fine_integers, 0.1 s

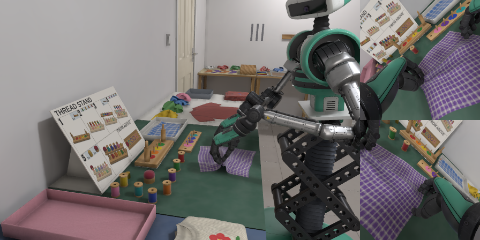R 382 124 26, 0 4 -100, 99 14 0, 52, tips 15 13 125, 21 80 125, 4 81 126, -12 81 122, -27 83 109. L 387 329 45, 0 -4 -100, -99 15 -1, 0, tips 16 -45 122, 21 -59 125, 4 -57 124, -12 -54 122, -28 -56 109. Base. Camera 331 1307 496, 21 -93 -30, -97 -22 1
38189,12395,2606,-20378,-23532,-464,5233,1464,1294,12471,2101,7997,12547,399,8057,12566,-1249,8106,12192,-2741,8297,10946,38704,32887,4495,20380,-23602,487,0,1621,-4494,12184,2094,-5889,12523,420,-5734,12434,-1212,-5406,12177,-2806,-5588,10945,0,0,0

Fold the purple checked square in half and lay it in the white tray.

38004,12560,2274,-20395,-23555,-546,5257,1484,1269,12473,2097,8017,12548,404,8065,12563,-1246,8127,12194,-2735,8317,10943,38709,32888,4487,20378,-23601,490,0,1698,-5403,11790,2041,-4994,12221,434,-5492,12336,-1213,-5398,12179,-2799,-5583,10946,4,-26,0
